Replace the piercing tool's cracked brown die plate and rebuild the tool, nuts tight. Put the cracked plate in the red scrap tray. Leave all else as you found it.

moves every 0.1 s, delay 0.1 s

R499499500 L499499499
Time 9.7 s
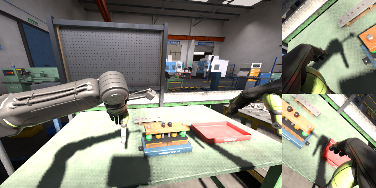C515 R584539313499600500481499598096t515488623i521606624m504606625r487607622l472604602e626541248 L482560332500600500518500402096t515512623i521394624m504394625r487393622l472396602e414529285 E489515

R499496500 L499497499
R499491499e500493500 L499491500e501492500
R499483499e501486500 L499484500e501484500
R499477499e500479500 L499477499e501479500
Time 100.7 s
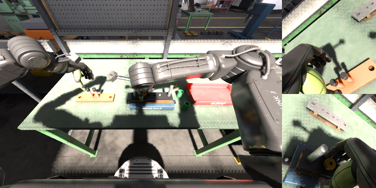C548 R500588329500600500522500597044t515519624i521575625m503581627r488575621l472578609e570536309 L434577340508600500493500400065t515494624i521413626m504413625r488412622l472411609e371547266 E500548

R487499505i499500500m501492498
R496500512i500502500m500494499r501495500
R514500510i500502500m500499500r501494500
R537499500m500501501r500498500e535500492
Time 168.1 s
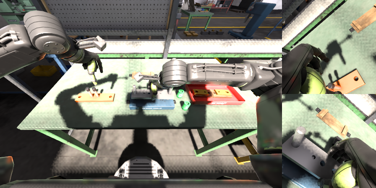C548 R514589330493600499492501600051t516518625i521584625m504584626r488582622l473586610e597544299 L452565337500600500499500400049t515497624i515409625m506456574r490460566l479461560e383537283 E500548

R501501499e501501500
R501502499e501501500
R501502499
R501502498
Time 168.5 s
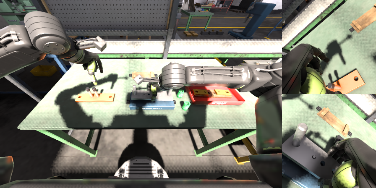C548 R514592331492600499492501600051t516518625i521584625m504584626r488582622l473586610e597545299 L452566337500600500499500400049t515497624i515409625m506456574r490460566l479461560e383538283 E500548

R501503498
R501503498
R501503498
R501504499
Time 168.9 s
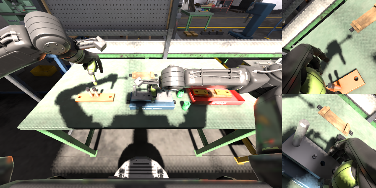C548 R514594331492600499492501600051t516518625i521585625m504584626r488582622l473586610e597546300 L452566337500600500499500400049t515497624i515409625m506456574r490460566l479461560e383538283 E500548

R501504499
R501504499
R501495499
hold
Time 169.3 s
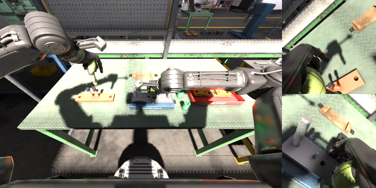C548 R514597331493600498492501600051t516518625i521585625m504584626r488582622l473586610e597547300 L452566337500600500499500400049t515497624i515409625m506456574r490460566l479461560e383538283 E500548

hold
hold
hold
hold
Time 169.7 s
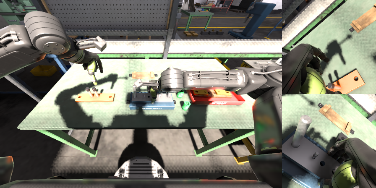C548 R514595330493600499492501600051t516518625i521584625m504584626r488582621l473586610e597547300 L452566336500600500499500400049t515497624i515409625m506456574r490460566l479461560e383537283 E500548

R501498498t500532491i500481498m500489498r500495500l500501500
Rt500508499i500496500m500497500r500499500
Rt500499500i500502500m500501500r500502500l500501500
Rt500497500i500503500m500503500r500503500l500503499
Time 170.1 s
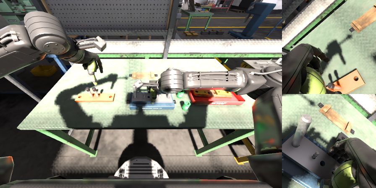C548 R514595331493600499492500600053t516516625i521585625m504585626r487583622l473587610e597547299 L452566336500600500499500400049t515497624i515409625m506456574r490460566l479461560e383537283 E500548

R501498498500500500500t500492500i500507500m500507500r500507500l500506498
Rt500485499i500508500m500511499r500508500l499509496
Rt499489499i500503500m500506499r500503500l499506498
Rt499495500i500497500m500499500l500501499
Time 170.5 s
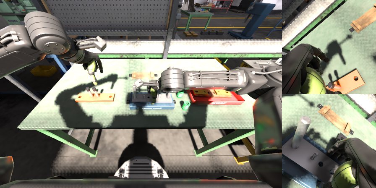C548 R514595331493600499492500600074t515504624i521593625m504594625r487591622l472593608e597547300 L452566337500600500499500400049t515497624i515409625m506456574r490460566l479461560e383538284 E500548

Rm500495500l500498501
Rt500501500
hold
hold
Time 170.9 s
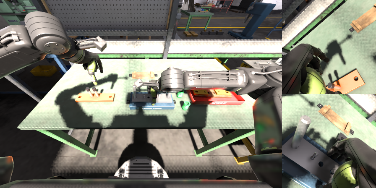C548 R514595331493600499492500600069t515504624i521589625m504589625r487589622l473591608e597547300 L452566337500600500499500400049t515497624i515409625m506456574r490460566l479461560e383538284 E500548

hold
R500491499
R500480499
R500469500
R501461500
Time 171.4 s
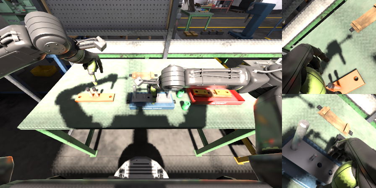C548 R514590331493600499492500600069t515504624i521589625m504589625r487589622l473591608e597544300 L452566337500600500499500400049t515497624i515409625m506456574r490460566l479461560e383538283 E500548

R501457499
R501459499e499476496
R500468499
R500478499
